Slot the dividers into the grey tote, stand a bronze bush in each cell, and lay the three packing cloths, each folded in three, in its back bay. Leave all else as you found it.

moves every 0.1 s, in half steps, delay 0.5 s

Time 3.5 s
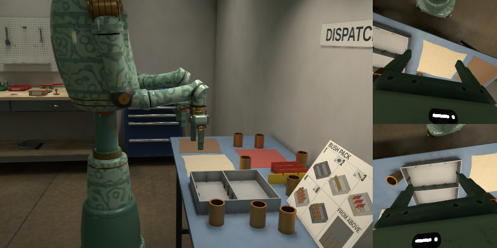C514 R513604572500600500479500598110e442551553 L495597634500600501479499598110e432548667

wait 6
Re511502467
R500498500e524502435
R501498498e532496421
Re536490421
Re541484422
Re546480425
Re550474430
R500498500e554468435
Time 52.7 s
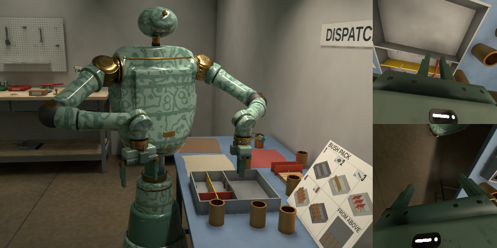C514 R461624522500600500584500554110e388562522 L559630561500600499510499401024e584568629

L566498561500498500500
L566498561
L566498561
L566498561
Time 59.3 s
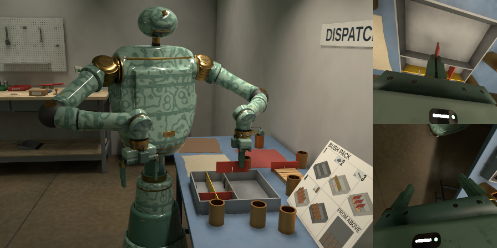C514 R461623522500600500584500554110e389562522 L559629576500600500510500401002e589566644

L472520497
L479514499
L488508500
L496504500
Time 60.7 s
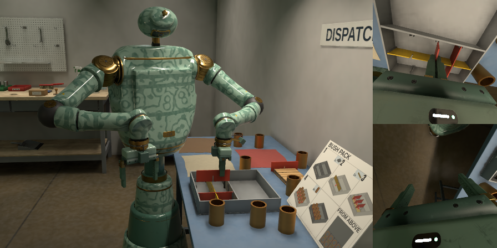C514 R461624522500600500584500554110e388562522 L540635568500600500510500401002e580574628

L500510500
L500512500
L499512502
L499510502
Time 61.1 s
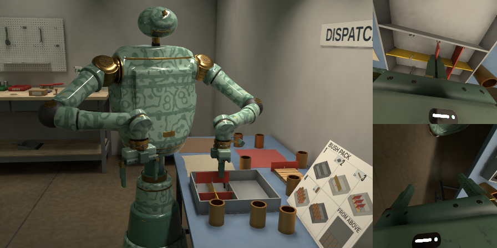C514 R461624522500600500584500554110e388562522 L539638569500600500510500401002e579575628

L501510503
L501512503
L501514503
L499512502
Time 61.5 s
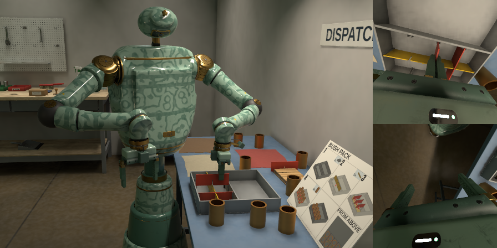C514 R461624522500600500584500554110e388562522 L539640569500600500510500401002e578576628

L498512503
L498512503
L501512503
L501510503
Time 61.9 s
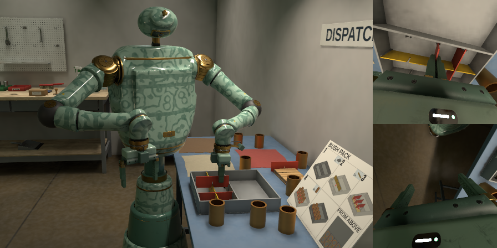C514 R461624522500600500584500554110e388562522 L539643568500600499510499401002e578578629

L500510504
L498512503
L498514503
L500512504
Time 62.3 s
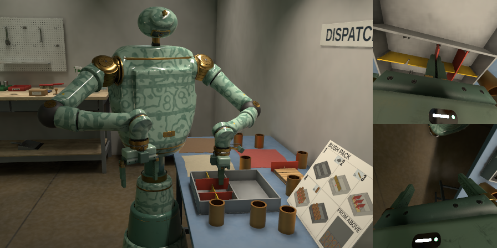C514 R461624521500600500584500554110e388562522 L539645568500600499510499401002e577579629

L500512504
L500512504
L498512503
L500512504
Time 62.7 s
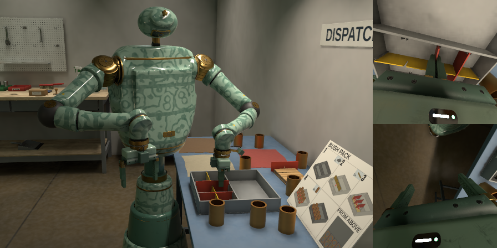C514 R461624521500600500584500554110e388562522 L539648568500600500510500401002e576580629

L500512504
L500512504
L499496502
hold
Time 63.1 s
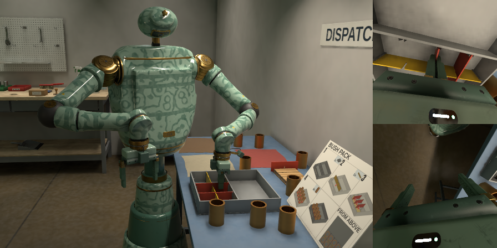C514 R461624521500600500584500554110e388562522 L539650568500600500510500401002e575581630

hold
hold
hold
hold
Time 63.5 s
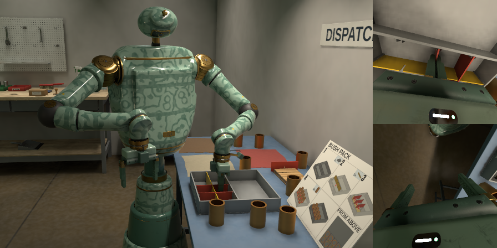C514 R461624522500600500584500554110e388562522 L539652568500600500510500401002e575582629

L501498503500500500522
hold
hold
hold
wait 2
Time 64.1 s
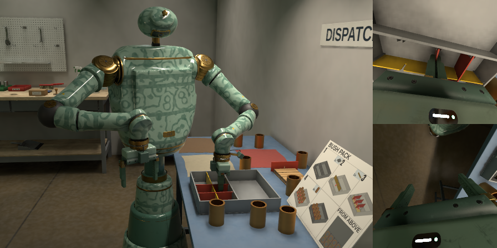C514 R461624522500600500584500554110e388562522 L539651568500600500510500401002e575581629

hold
L500490500
L500480500
L503468499
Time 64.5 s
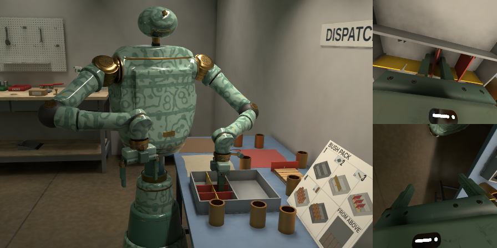C514 R461623522500600500584500554110e388562522 L539651569500600500510500401024e575581630

L506456501
L517442503
L526434504
L541440513
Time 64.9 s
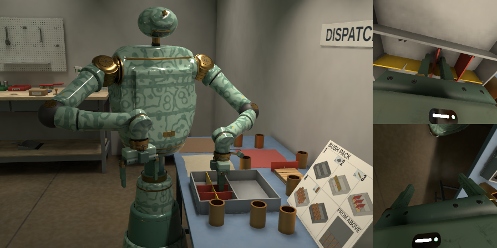C514 R461624522500600500584500554110e388562522 L539650569500600500510500401024e575581629

L553452525
L560468539
L565480547
L567492555
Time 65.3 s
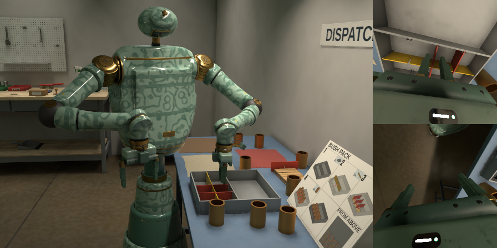C514 R461624522500600500584500554110e388562522 L542638569500600500511500401024e580575630

L569498559
L570500562
L570500562
L570498562
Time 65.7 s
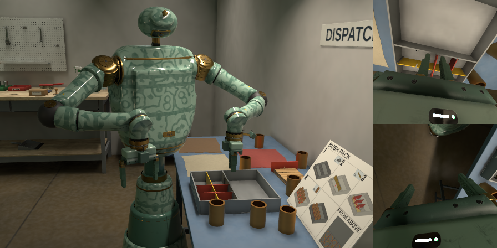C514 R461624522500600500584500554110e388562522 L553630575500600500510500401024e586569637

L570498562
L570498562
L570500562
L571500560500498500500
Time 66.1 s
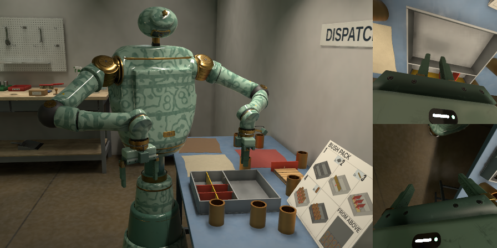C514 R461624522500600500584500554110e388562522 L568630587500600500510500401024e591563652

L570500562
L570498562
L570498562
L570500562
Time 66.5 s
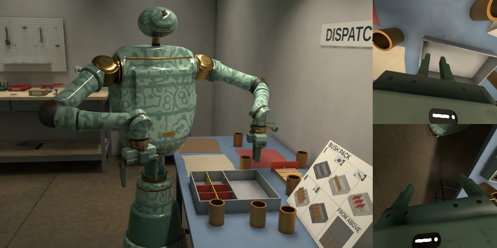C514 R461624522500600500584500554110e388562522 L583629600500600500510500401024e592556667

L570500562
L571498560
L571498560
L569502559
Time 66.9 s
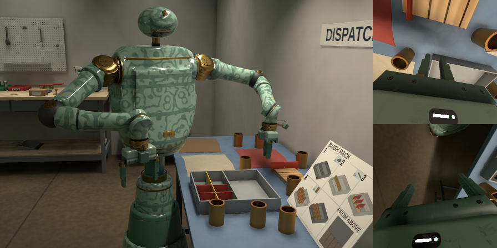C514 R461623522500600500584500554110e388562522 L598629613500600500511500401024e591548678

L567508555
L563520546
L559532534
L550544521
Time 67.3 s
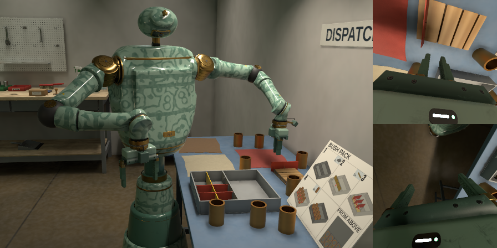C514 R461623522500600500584500554110e388562522 L613629626500600500511500401024e590542685

L538552511
L520554505
L511550502
L504544500
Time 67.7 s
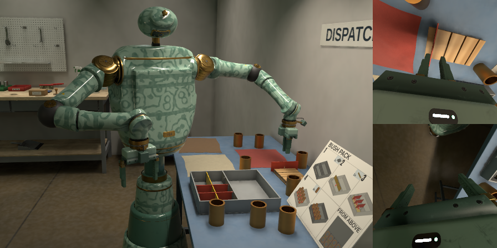C514 R461623522500600500584500554110e388562522 L627632636499600500511500401024e589540686

L500536500
L498524499
L498514499
L500508500
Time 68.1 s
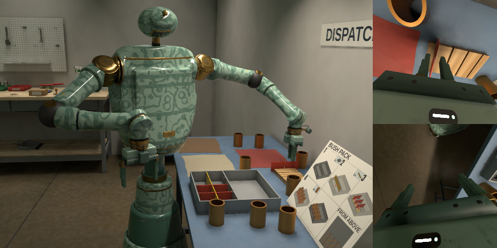C514 R461623522500600500584500554110e388562522 L634643639499600500511500401024e590548681

hold
hold
hold
hold
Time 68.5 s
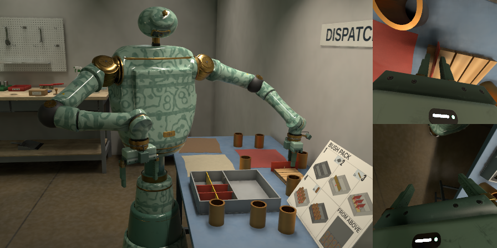C514 R461623522500600500584500554110e388562522 L635650639499600500511500401024e590553678

L498498499500498500476
hold
hold
hold
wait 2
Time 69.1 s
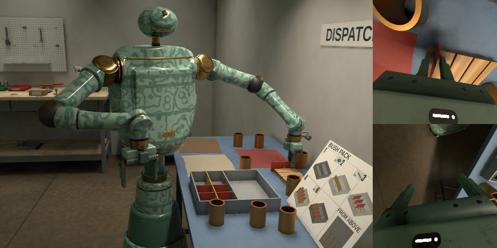C514 R461623522500600500584500554110e388562522 L635651639500600500511500401024e590554677

L500494500
L500486500
L500472500
L500462500
L499448502
L497438501
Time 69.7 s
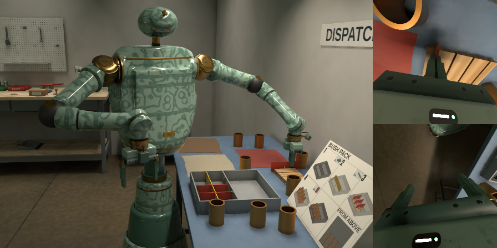C514 R461623522500600500584500554110e388562522 L635650638500600500512500401002e590554677

L490434496
L481440489
L466454479
L451468472
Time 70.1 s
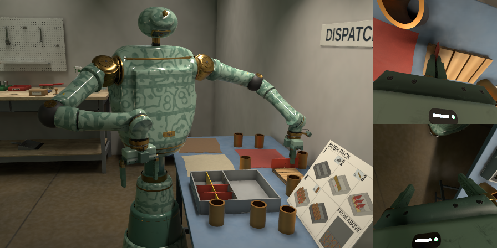C514 R461623522500600500584500554110e388562522 L635645638500600500512500401002e590551679

L436484463
L427494458500502500500
L422500455
L422500455
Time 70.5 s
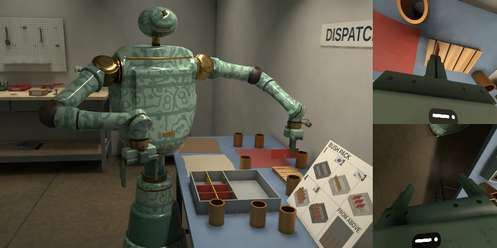C514 R461623522500600500584500554110e389562522 L633632637500600500512500401002e590543684

L422500455
L422500455
L422500455
L422500455
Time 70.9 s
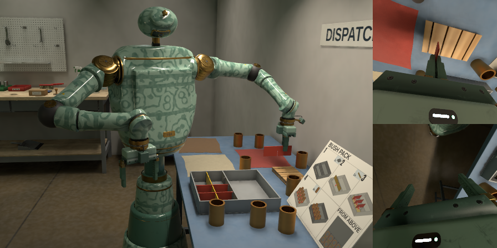C514 R461624522500600500584500554110e389562522 L620628630501600500511500401002e589540686

L422500455e508524467
L422500455499502502500
L422500455
L421502456
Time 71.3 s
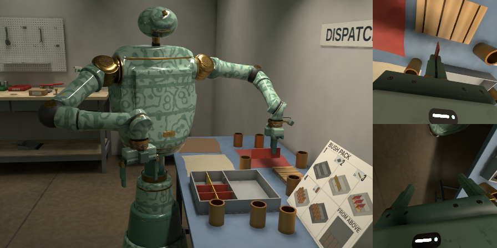C514 R461623522500600500584500554110e389562522 L604628621501600500511500401002e590542684

L422500455
L422500455
L422500455
L422500455
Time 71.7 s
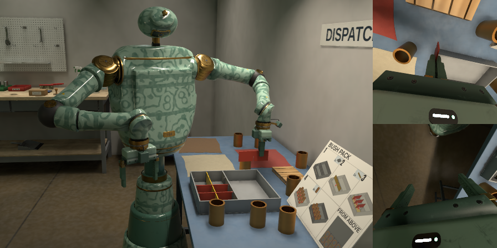C514 R461623522500600500584500554110e389562522 L587628611501600500511500401002e591548678

L421500456
L423500458500502500500
L428504461
L434508467
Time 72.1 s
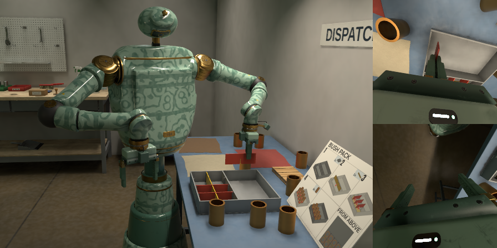C514 R461623522500600500584500554110e389562522 L571629602500600500511500401002e592556668

L444514477
L453518485
L463518491
L472518497
